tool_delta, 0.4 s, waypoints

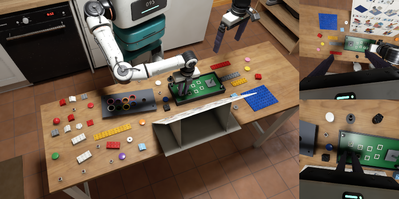R 172 998 712, 0 100 0, 95 0 31, 20. L 352 723 792, 0 100 0, -82 0 -57, 128. Base. Camera 1046, -1 83 55, 100 1 0

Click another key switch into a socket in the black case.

R501499487500500501508 L500500500 B500500500
